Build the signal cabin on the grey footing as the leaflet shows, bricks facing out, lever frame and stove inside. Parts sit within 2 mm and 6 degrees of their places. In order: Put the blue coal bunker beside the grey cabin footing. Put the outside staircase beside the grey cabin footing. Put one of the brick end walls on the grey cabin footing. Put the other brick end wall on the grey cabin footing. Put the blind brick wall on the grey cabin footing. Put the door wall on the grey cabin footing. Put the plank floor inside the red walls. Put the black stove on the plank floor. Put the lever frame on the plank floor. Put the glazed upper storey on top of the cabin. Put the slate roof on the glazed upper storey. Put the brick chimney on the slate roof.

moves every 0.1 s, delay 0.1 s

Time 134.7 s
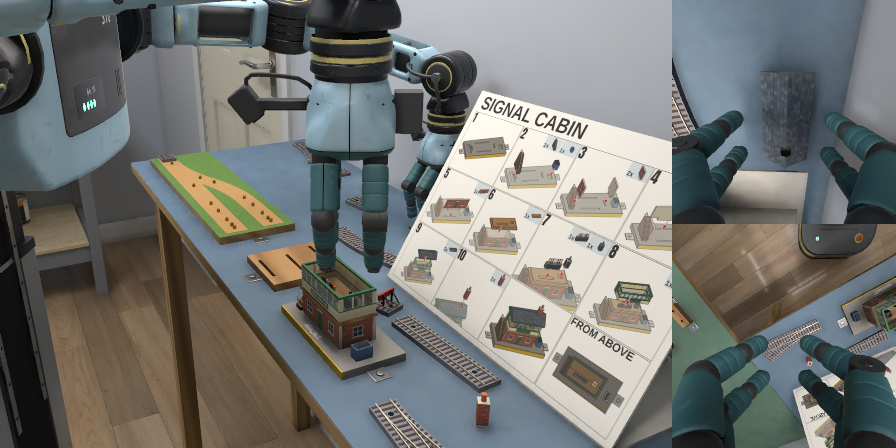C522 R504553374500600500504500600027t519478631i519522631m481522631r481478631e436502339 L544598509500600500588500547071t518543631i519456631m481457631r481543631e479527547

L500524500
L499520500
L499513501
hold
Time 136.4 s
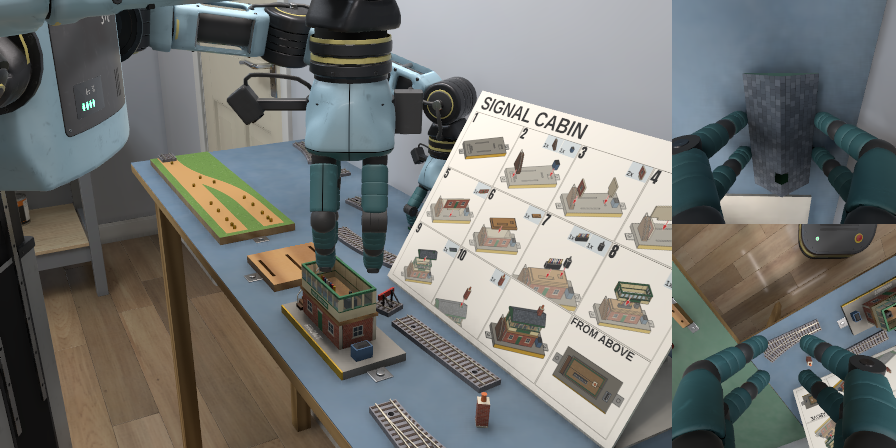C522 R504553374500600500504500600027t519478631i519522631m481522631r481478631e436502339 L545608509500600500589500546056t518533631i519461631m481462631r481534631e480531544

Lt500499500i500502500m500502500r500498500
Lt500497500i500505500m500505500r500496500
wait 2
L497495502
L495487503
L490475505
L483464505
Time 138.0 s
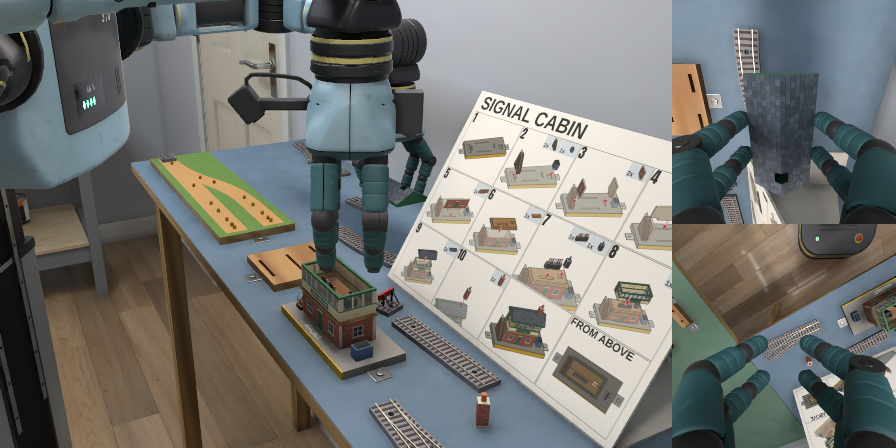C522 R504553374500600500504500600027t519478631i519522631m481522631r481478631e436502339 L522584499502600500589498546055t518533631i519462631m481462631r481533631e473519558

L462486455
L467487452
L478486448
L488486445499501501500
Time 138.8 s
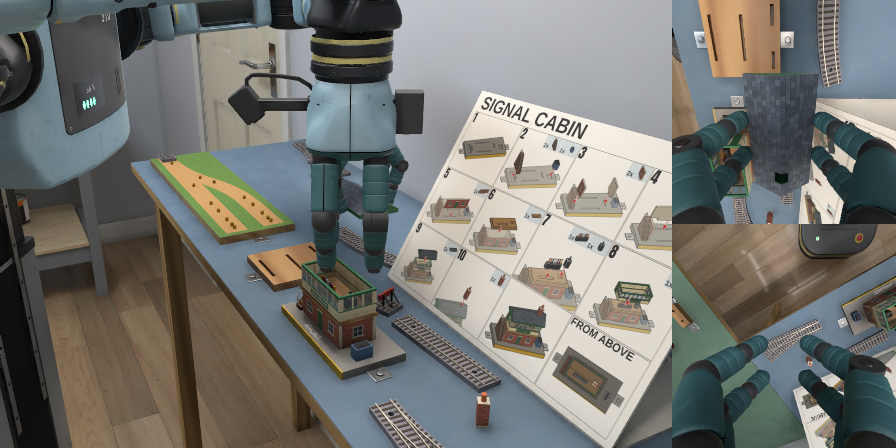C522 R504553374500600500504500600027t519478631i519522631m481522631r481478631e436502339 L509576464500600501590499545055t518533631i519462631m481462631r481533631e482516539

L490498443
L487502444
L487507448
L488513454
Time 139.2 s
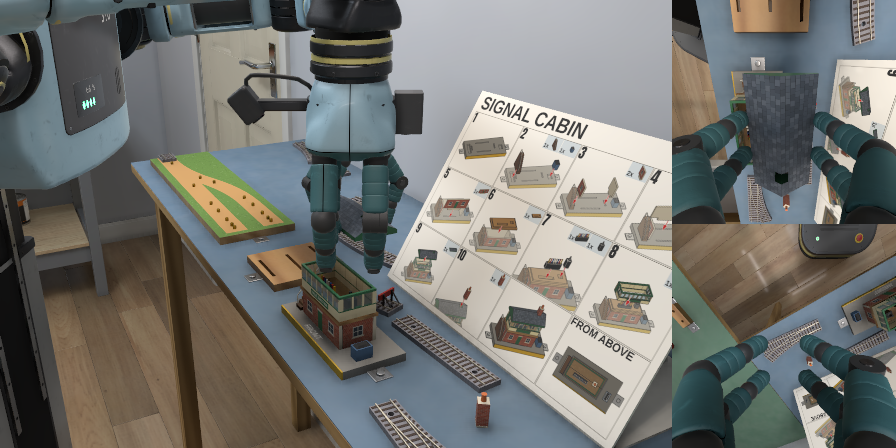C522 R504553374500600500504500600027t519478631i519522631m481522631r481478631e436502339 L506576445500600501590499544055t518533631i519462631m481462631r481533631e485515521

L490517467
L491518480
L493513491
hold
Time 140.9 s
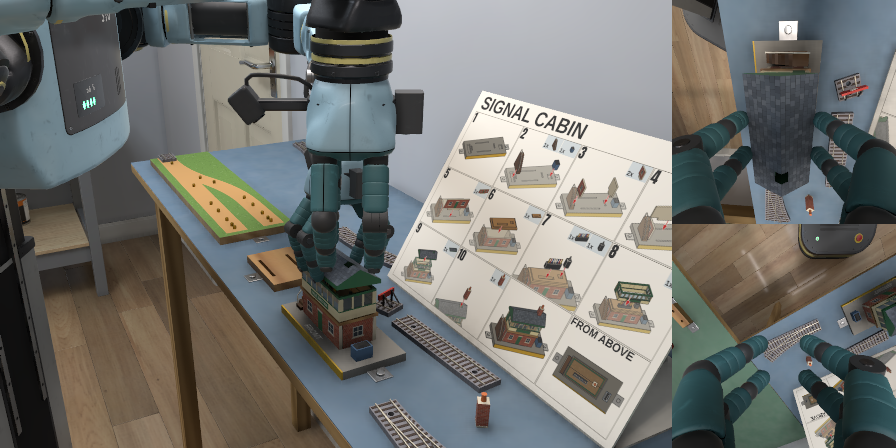C522 R504553374500600500504500600027t519478631i519522631m481522631r481478631e436502339 L501586435496600492590507544055t518533631i519462631m481462631r481533631e486522513

L500500505
L500501504502499499500
L499501502504499497500
L498502500506500496500
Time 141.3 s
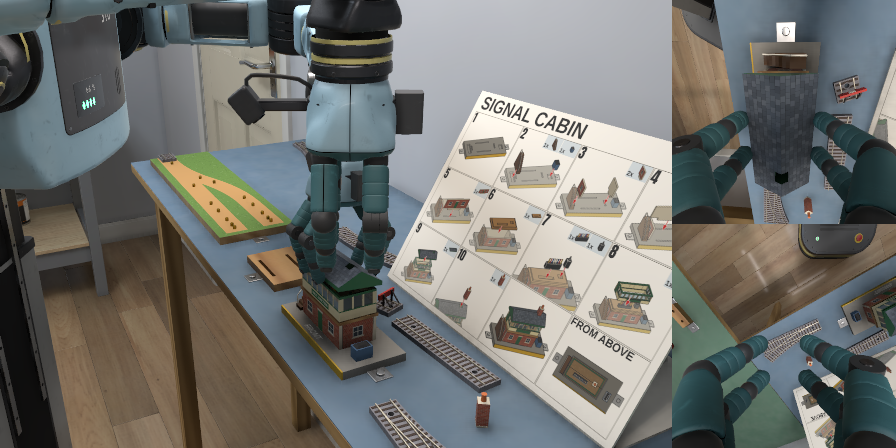C522 R504553374500600500504500600027t519478631i519522631m481522631r481478631e436502339 L502587436496600492589507544055t518533631i519462631m481462631r481533631e486523514

L498502500507500495500
L498502499
L498501499
hold
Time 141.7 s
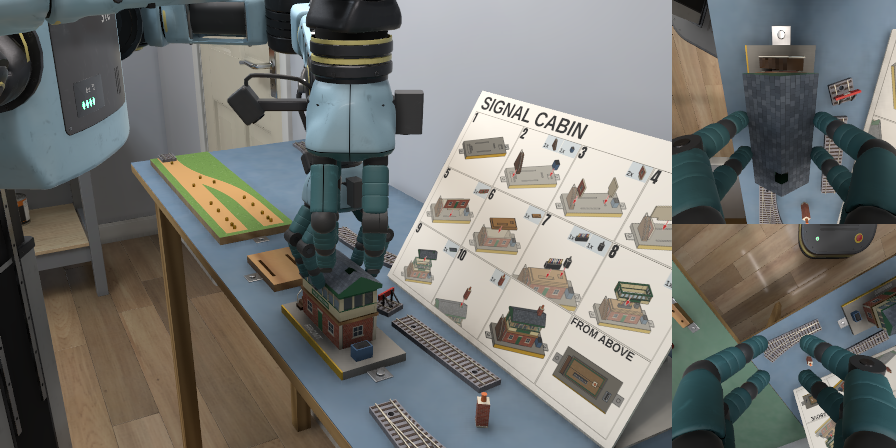C522 R504553374500600500504500600027t519478631i519522631m481522631r481478631e436502339 L502588435501600499589500545055t518533631i519462631m481462631r481533631e485521510

hold
L499500501
hold
hold
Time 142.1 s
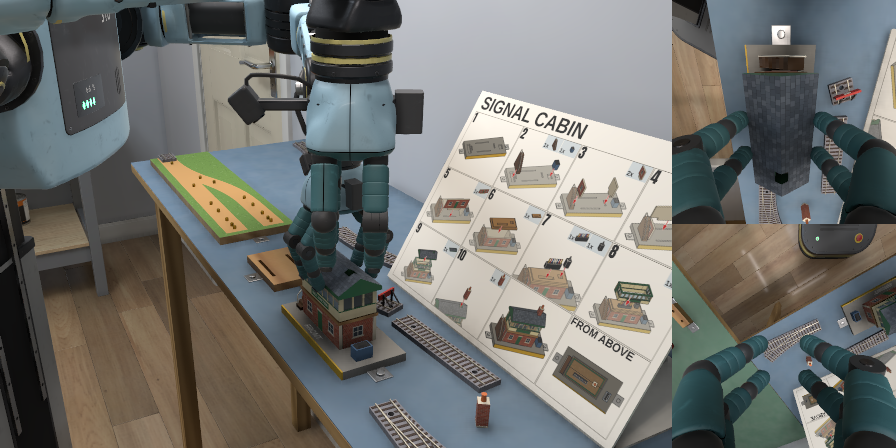C522 R504553374500600500504500600027t519478631i519522631m481522631r481478631e436502339 L502588435501600500589499545055t518533631i519462631m481462631r481533631e485521510

hold
Lt500498500i500503500m500503500r500497500
Lt500499500i500501500m500501500r500499500
Lt500501500i500499500m500499500r500501500
Lt500503500i500497500m500497500r500503500
Lt500505500i500495500m500495500r500505500
Lt500509500i500493500m500493500r500508500
Lt500507500i500497500m500497500
Li500501500m500499500
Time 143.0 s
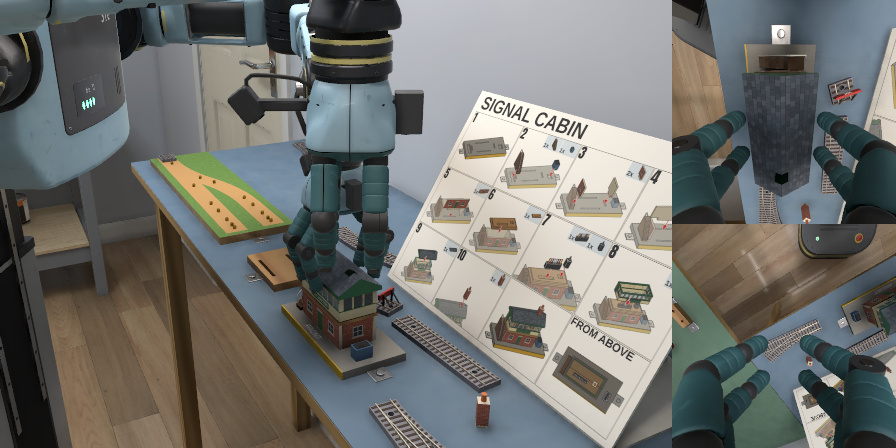C522 R504553374500600500504500600027t519478631i519522631m481522631r481478631e436502339 L502589435501600500589499545064t518538631i519458631m481458631r481538631e485521510

Li500502500m500502500
hold
Lm500501500
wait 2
R507500505 L499490501
R516501508500499500500 L497480502
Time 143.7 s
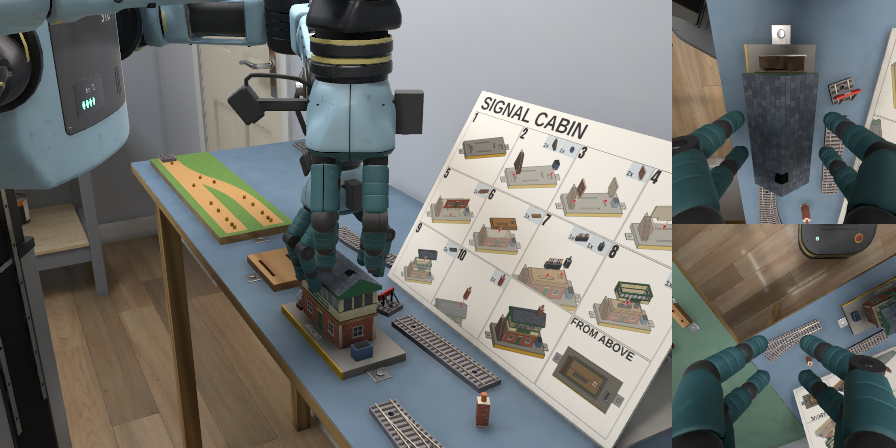C522 R504553374500600500504500600027t519478631i519522631m481522631r481478631e436502339 L502588435501600500589499545069t518542631i519458631m481458631r481542631e485521510

R529505514500497500500 L489469510
R540511518500496500500 L477465520
R549519523500494499500 L462472534
R555527525500493499500 L450483544
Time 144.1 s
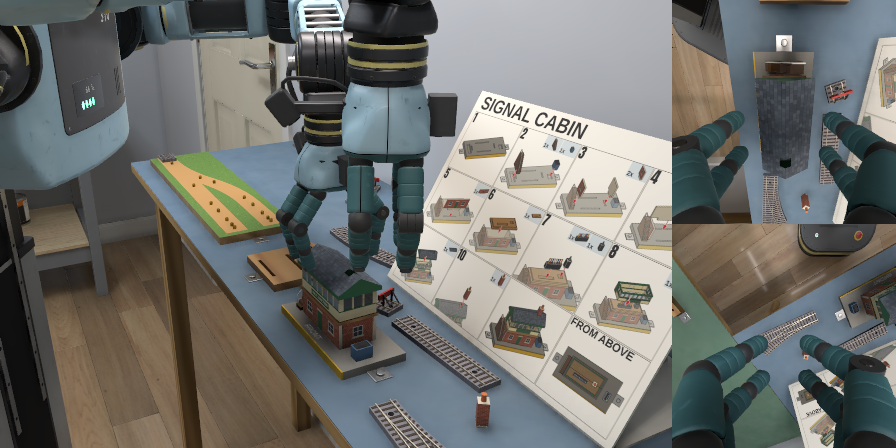C522 R512555377499600500502500600027t519478631i519522631m481522631r481478631e444499343 L499580437502600500589499545069t518542631i519458631m481458631r481542631e485517513

R556536526500491498500 L447499547501500501500
R553543524500491498500 L450512543
R546552520500491498500 L463521531
R538558516500491498500 L476523519
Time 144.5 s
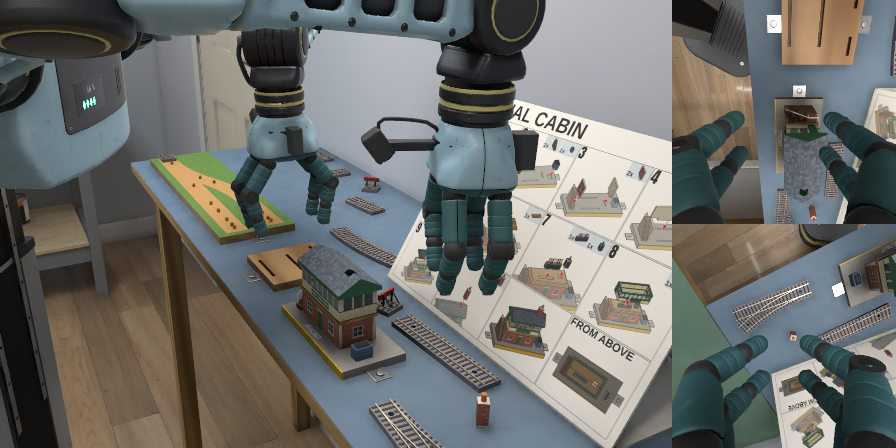C522 R531566385498600500493500600027t519478631i519522631m481522631r481478631e461501356 L483578452503600499589498545069t518542631i519458631m481458631r481542631e485514528

R526560512500492498500 L488517510
R517557508500494498500 L494509504
R509547505500496498500
R504535503500497498500
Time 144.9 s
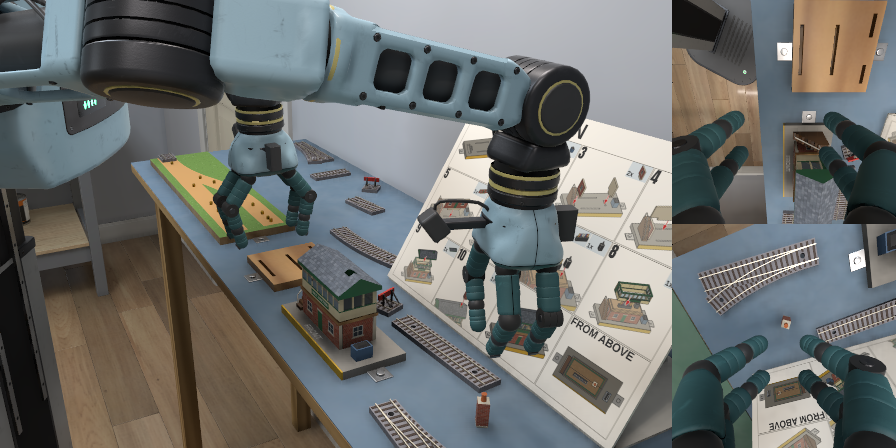C522 R542585390499600500484499599027t519478631i519522631m481522631r481478631e471512366 L477584457502600500589499545069t518542631i519458631m481458631r481542631e484517532

R501521501
hold
hold
hold
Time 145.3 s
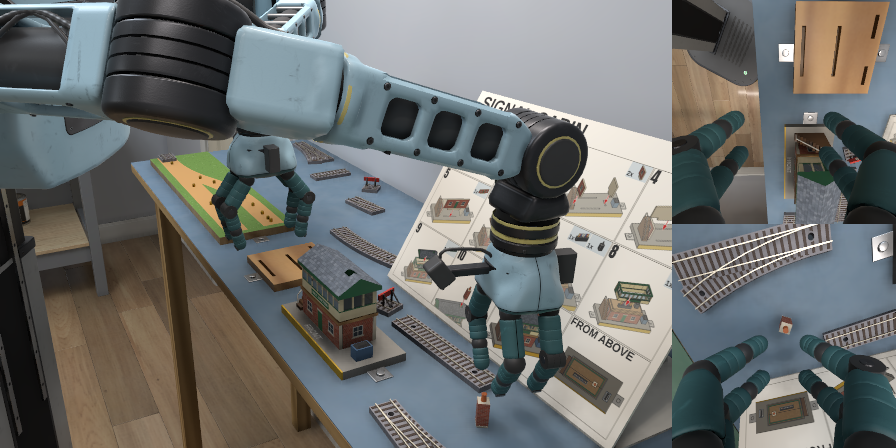C522 R543594390500600500481499598027t519478631i519522631m481522631r481478631e473517368 L477584456501600500589499545069t518542631i519458631m481458631r481542631e484517531

hold
hold
hold
R499498502
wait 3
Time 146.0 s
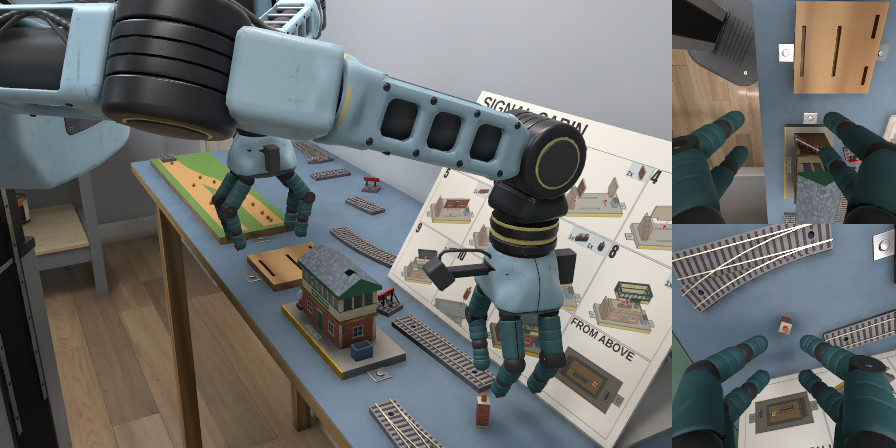C522 R543594391500600500481500598027t519478631i519522631m481522631r481478631e473517368 L477584456501600500589499545069t518542631i519458631m481458631r481542631e484517531

R497501500499509500500
R497505498499518500500
R496509497499523500500
R496514497500522500500
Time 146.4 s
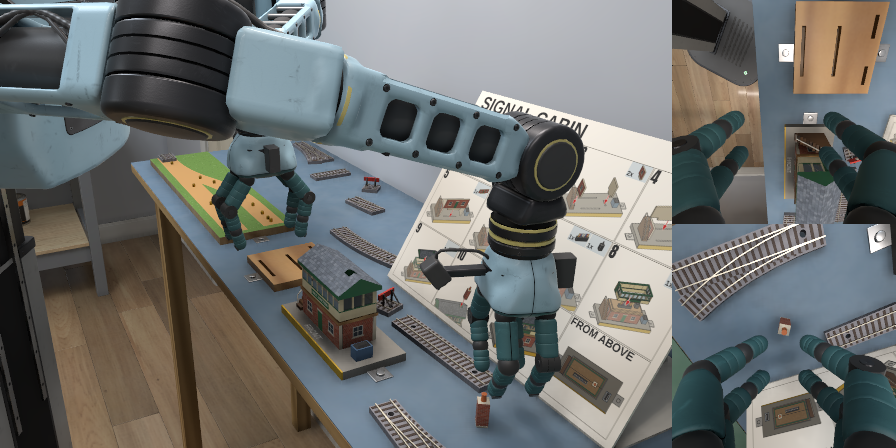C522 R543595390500600500493500600027t519478631i519522631m481522631r481478631e473517368 L477584456501600500589499545069t518542631i519458631m481458631r481542631e484517531

R497519499500515500500
R498521500500508500500
R498516500
hold
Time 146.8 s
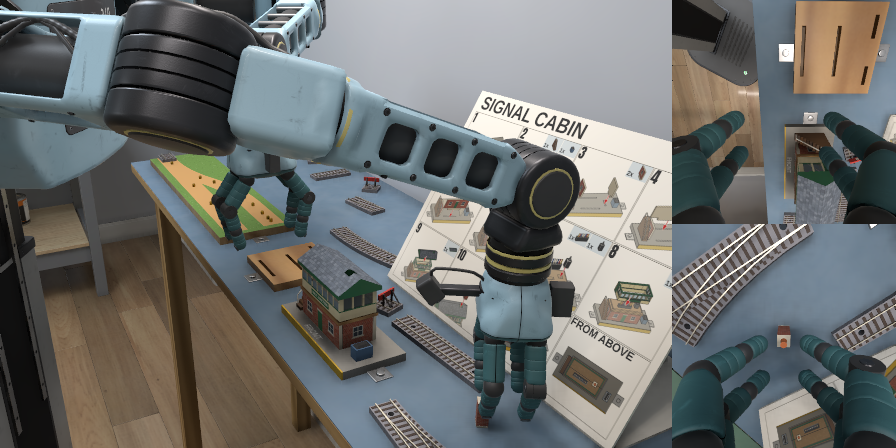C522 R542602390500600500510500600027t519478631i519522631m481522631r481478631e473519369 L477584456501600500589499545069t518542631i519458631m481458631r481542631e484517531

R498502500
hold
hold
Rt500505500i500494500m500494500r500506500
hold
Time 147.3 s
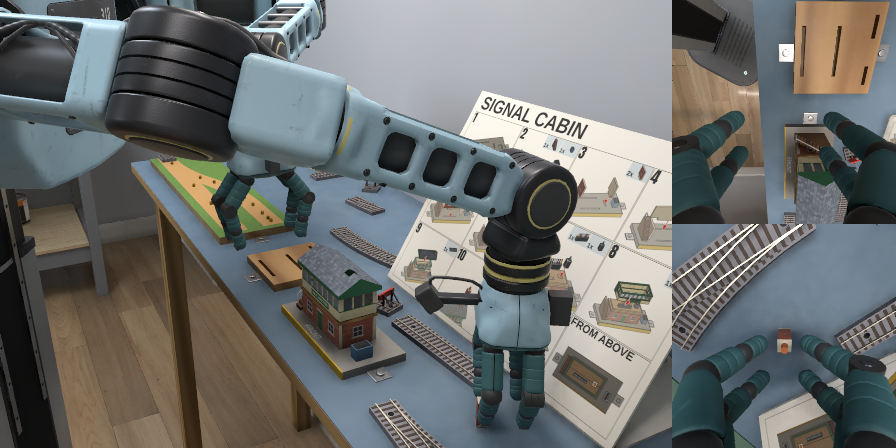C522 R542603389500600500510500600027t519479631i519522631m481522631r481478631e473521369 L477584456501600500589499545069t518542631i519458631m481458631r481542631e484517531

R499499501
Rt500505500i500494500m500494500r500506500
Rt500505500i500494500m500494500r500506500
Ri500494500m500494500r500506500
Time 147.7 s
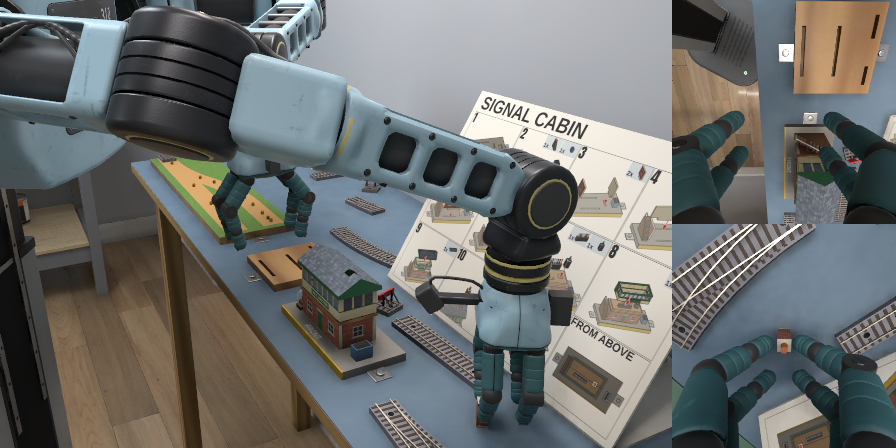C522 R542603389500600500510500600014t519485631i519515631m481515631r481485631e473521369 L477584456501600500589499545069t518542631i519458631m481458631r481542631e484517531

Rt500505500i500494500m500494500r500506500
Rt500499500i500499500m500494500r500506500
Rt500499500m500494500r500506500
Rt500503499i500494498m500497499r500503499
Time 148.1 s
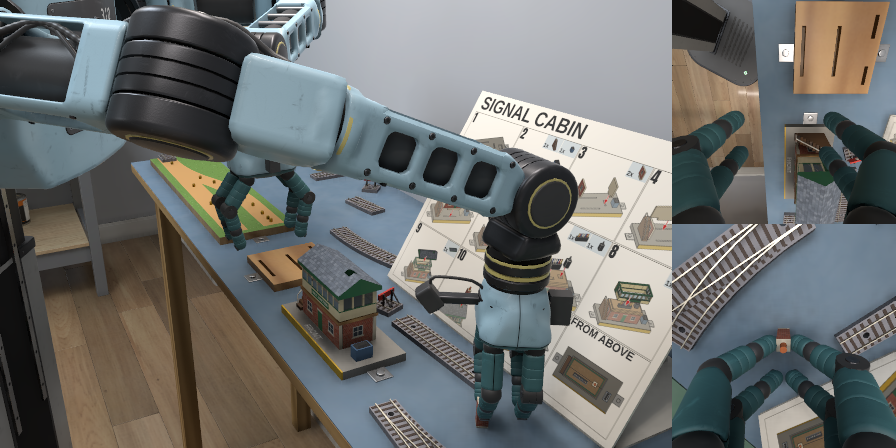C522 R542603390500600500510500600010t519486632i519512632m481508631r481492631e473521369 L477584456501600500589499545069t518542631i519458631m481458631r481542631e484517531

Rt500508497i500489495m500494496r500506496
Rt500509497i500487495m500492495r500508495
hold
hold
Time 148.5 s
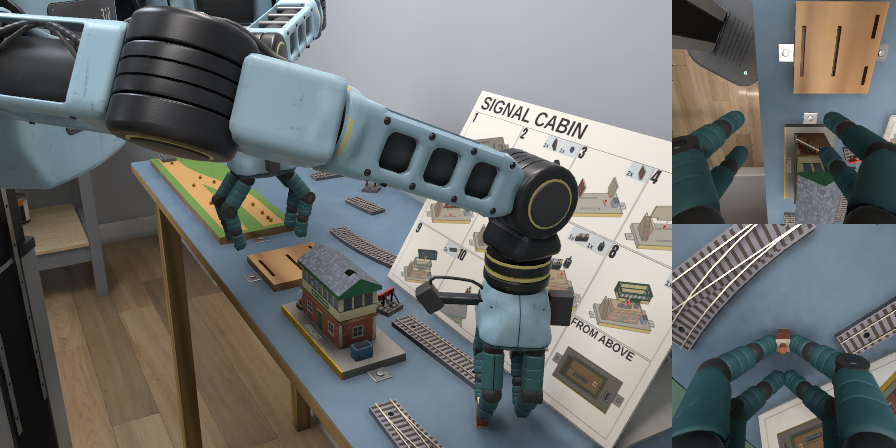C522 R542603390500600500510500600007t519488631i519511632m481506630r481494630e473521369 L477584456501600500589499545069t518542631i519458631m481458631r481542631e484517531

R498491501500496500500
R497481502500491500500e499488499
R494467506500480500500
R489457511500470500500
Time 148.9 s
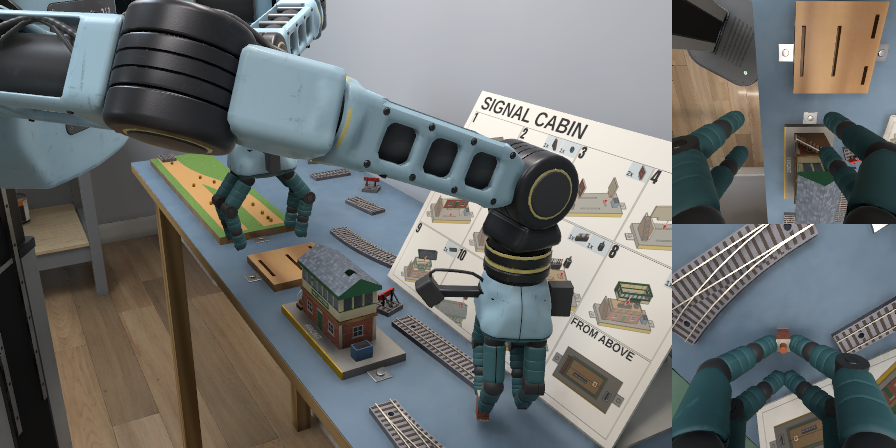C522 R542600390500600500504500600007t519488631i519511632m481506630r481494630e473519369 L477584456501600500589499545069t518542631i519458631m481458631r481542631e484517531

R481454520500458500500
R473456527500450500500
R467463533500445501500
R464469536500443501500
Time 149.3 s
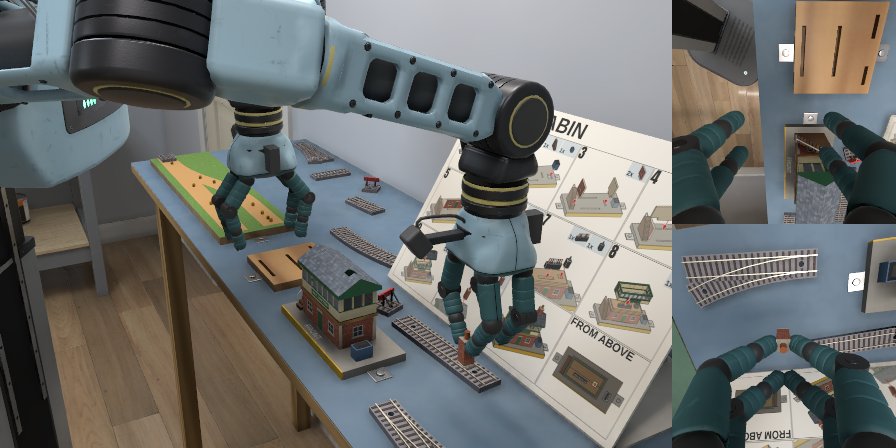C522 R536585396501600500457501590007t519488631i519511632m481506630r481494630e470510364 L477584456501600500589499545069t518542631i519458631m481458631r481542631e484517531

R463475538500442501500
R462478539500442501500
R461481540500442502500e497489501
R460482541500442502500
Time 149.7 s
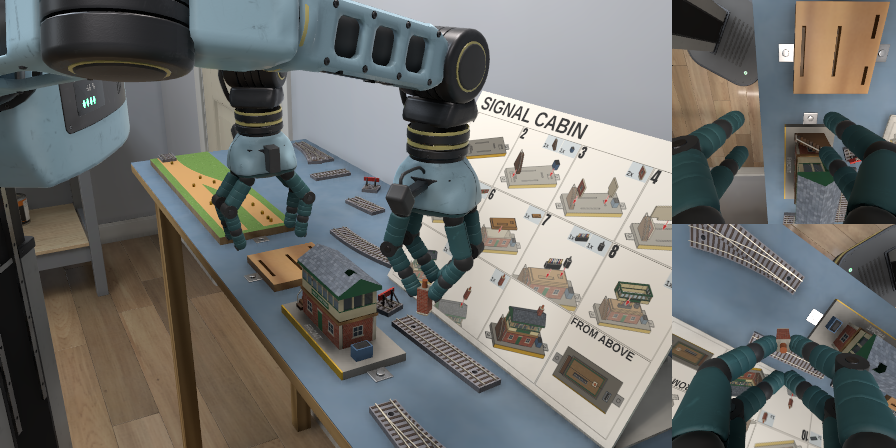C522 R524577409501600500410501545007t519488631i519511632m481506630r481494630e466505361 L477584456501600500589499545069t518542631i519458631m481458631r481542631e484517531

R459485542500444502500
R459488542500448501500
R462491539500456501500
R467495534500465501500
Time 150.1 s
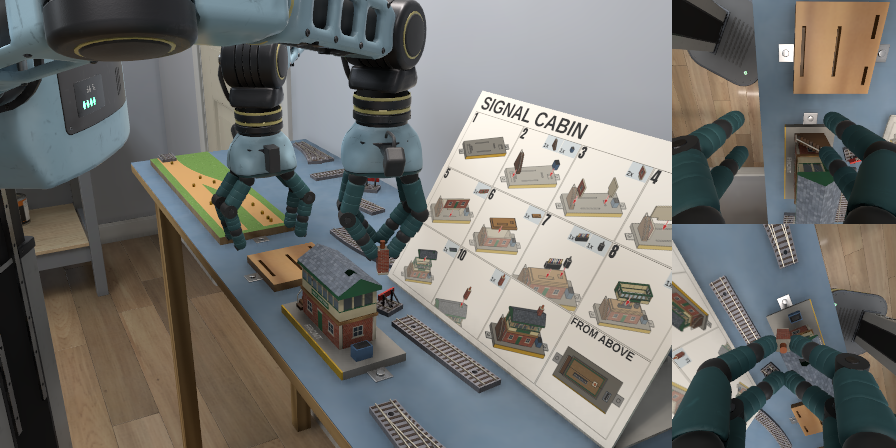C522 R511572422500600499401500483007t519488631i519511632m481506630r481494630e466502362 L477584457501600500589499545069t518542631i519458631m481458631r481542631e484517531

R474502526500475501500
R481509519501483501500
R489514511
R494514505
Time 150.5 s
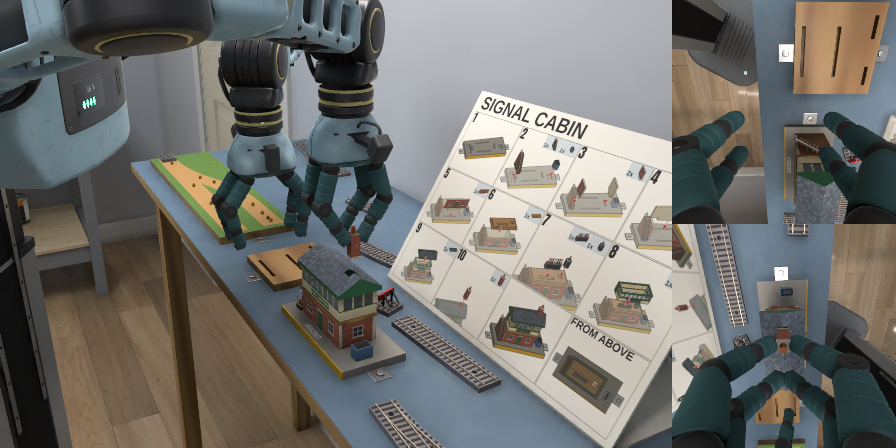C522 R503573431500600499410499456007t519488631i519511632m481506630r481494630e468502365 L477584457501600500589499545069t518542631i519458631m481458631r481542631e484517531

R497510502500499500500
hold
hold
hold
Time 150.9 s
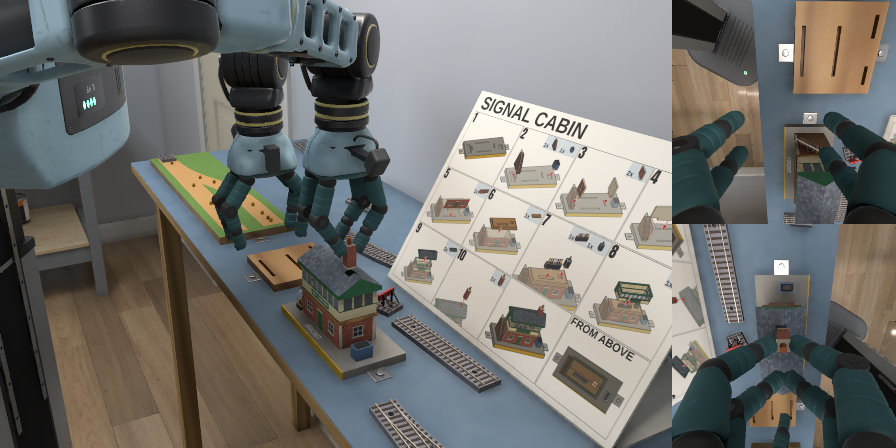C522 R502577432500600499411499454007t519488631i519511632m481506630r481494630e469503366 L477584457501600500589499545069t518542631i519458631m481458631r481542631e484517531

R500501500500499501500
R502501500499498503500
R502502500
R500502501
R499502501
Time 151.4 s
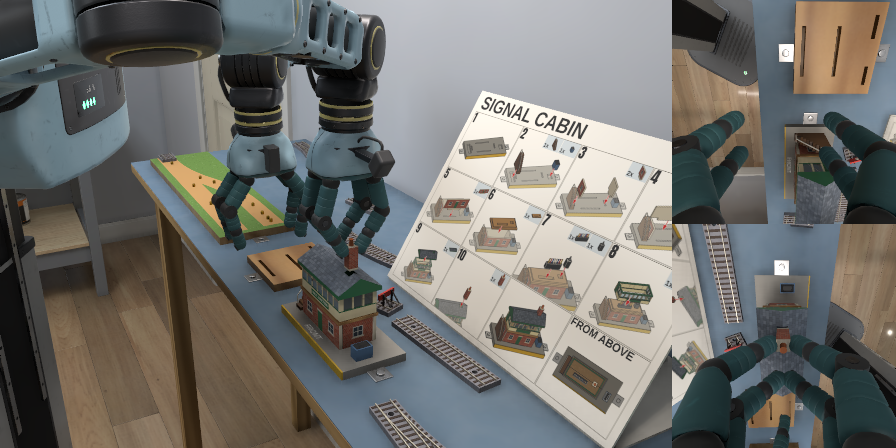C522 R503577431497600498412497452007t519488631i519511632m481506630r481494630e469504367 L477584457501600500589499545069t518542631i519458631m481458631r481542631e484517531

R498502501
hold
R499502500
R499504500
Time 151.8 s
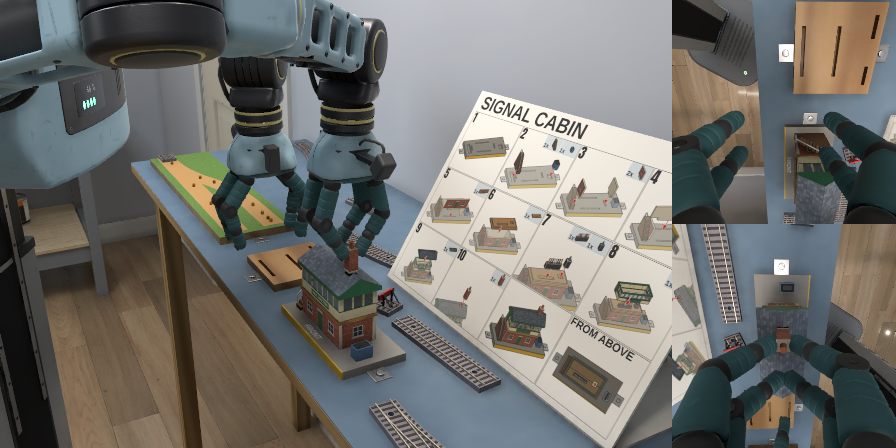C522 R503578432497600498412496452007t519488631i519511632m481506630r481494630e470504367 L477584457501600500589499545069t518542631i519458631m481458631r481542631e484517531

R499506500
R499507500
R499507501e502501503
Re501499502
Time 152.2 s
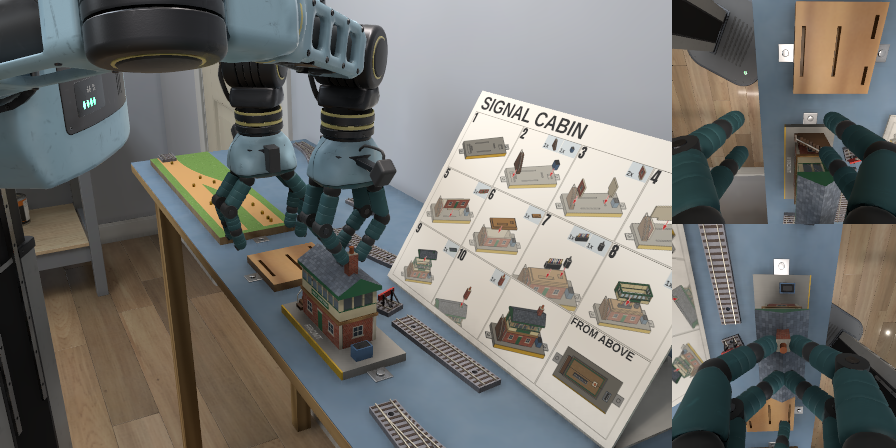C522 R503580432497600498412496452007t519488631i519511632m481506630r481494630e470505367 L477584457501600500589499545069t518542631i519458631m481458631r481542631e484517531

R499502500
hold
R499500500
hold
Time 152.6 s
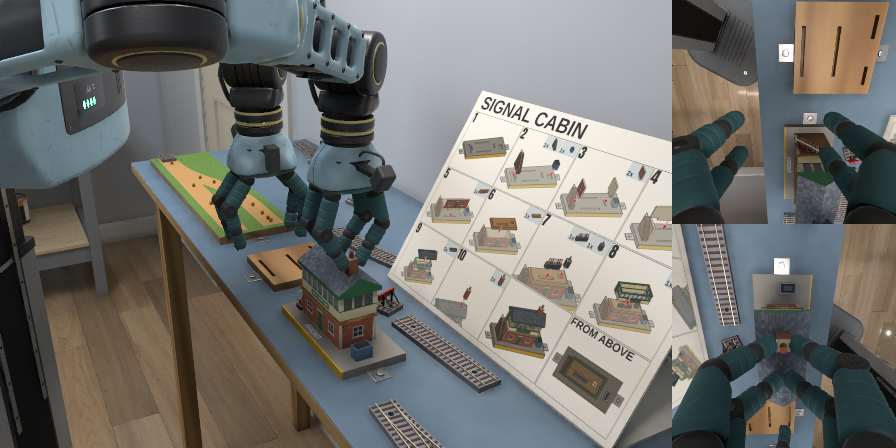C522 R503581432497600498412496452007t519488631i519511632m481506630r481494630e470505367 L477584457501600500589499545069t518542631i519458631m481458631r481542631e484517531

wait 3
R499501500
hold
hold
Rt500504499i500494498m500496499r500504499
Rt500499500i500501500m500499500r500499500
Rt500498500i500502500m500502500r500498500
Rt500496500i500504500m500504500r500496500
Rt500492500i500508499m500511500r500490500
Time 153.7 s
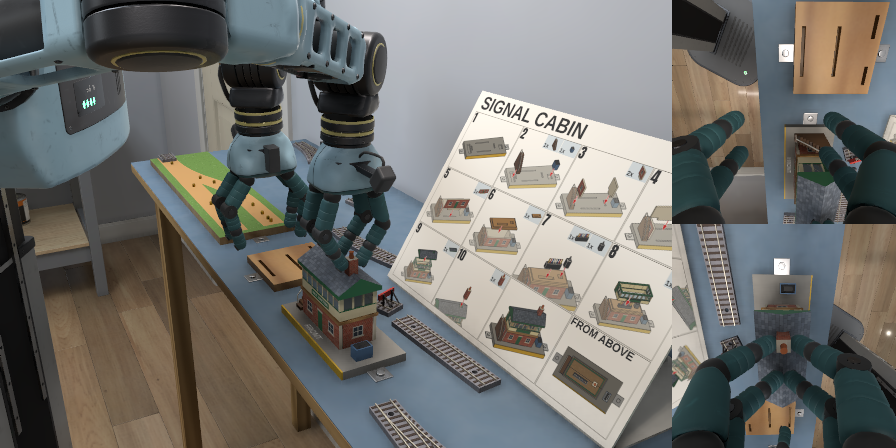C522 R503581432497600498412496452011t519486631i519513632m481507631r481492631e470505367 L477584457501600500589499545069t518542631i519458631m481458631r481542631e484517531

Rr500490500
Rt500497500i500504499m500509500
Rr500495500
hold
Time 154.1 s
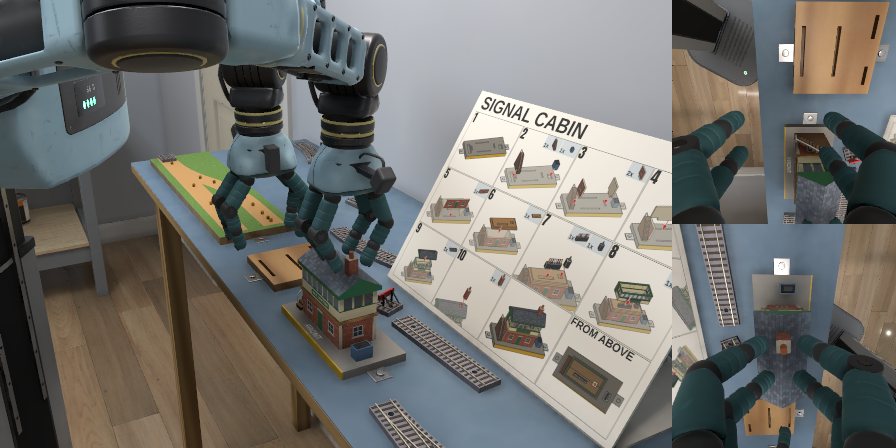C522 R503581432497600498412496452024t519480631i519519631m481517631r481483631e470505367 L477584457501600500589499545069t518542631i519458631m481458631r481542631e484517531

hold
R499491500t500488500i500512500m500513500r500487500
R499480500t500483500i500517500m500518500r500482500
R500463499i500516500
R501451497
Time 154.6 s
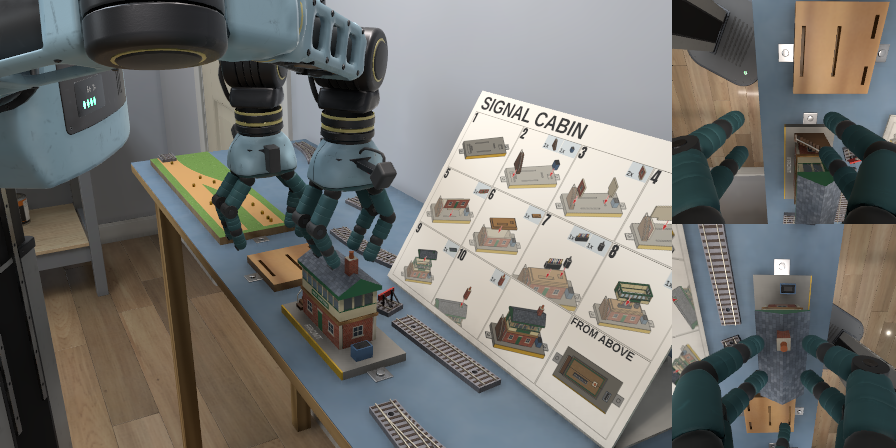C522 R503579431497600498412497452039t519472631i519527631m481527631r481473631e470504367 L477584457501600500589499545069t518542631i519458631m481458631r481542631e484517531

R505445490m500504500r500496500
R509447482
R511459478
R511473479
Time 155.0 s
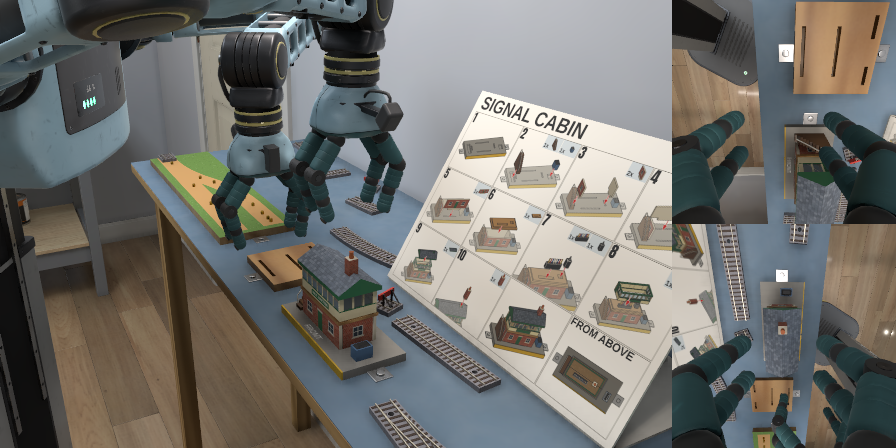C522 R505562429497600498412497452056t519464631i519536631m481536631r481464631e466499364 L477584457501600500589499545069t518542631i519458631m481458631r481542631e484517531

R507486485
hold
hold
hold
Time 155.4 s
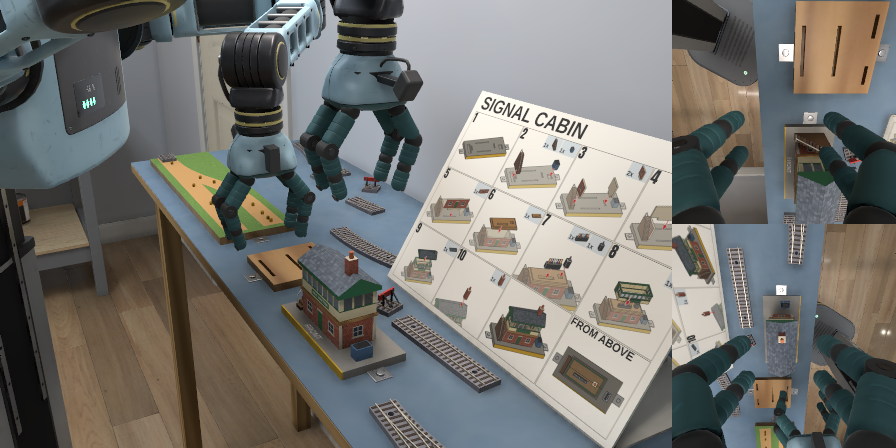C522 R508555423497600499412497452056t519464631i519536631m481536631r481464631e464497362 L477584456501600500589499545069t518542631i519458631m481458631r481542631e484517531

hold
hold
hold
hold
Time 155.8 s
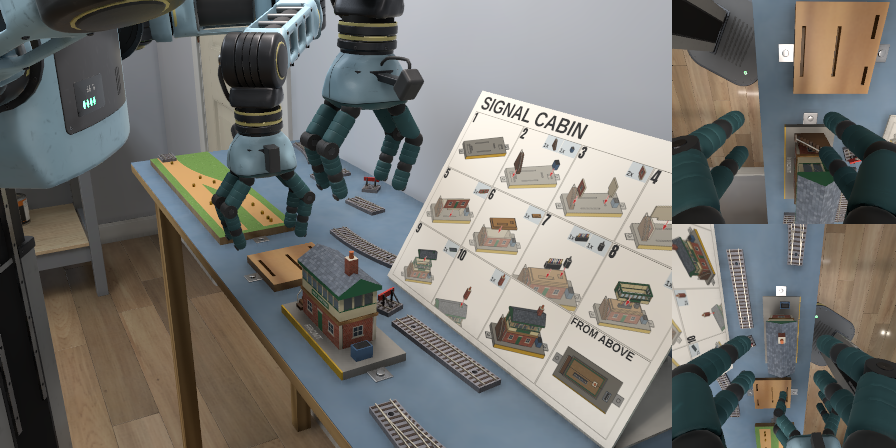C522 R508555423497600498412496452056t519464631i519536631m481536631r481464631e464497362 L477584457501600500589499545069t518542631i519458631m481458631r481542631e484517531

hold
hold
hold
hold
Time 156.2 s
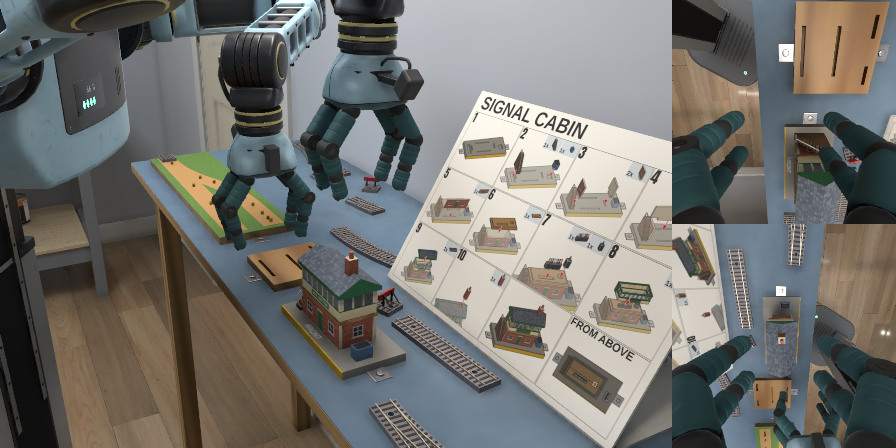C522 R508555423497600498412496452056t519464631i519536631m481536631r481464631e464497362 L477584457501600500589499545069t518542631i519458631m481458631r481542631e484517531

done
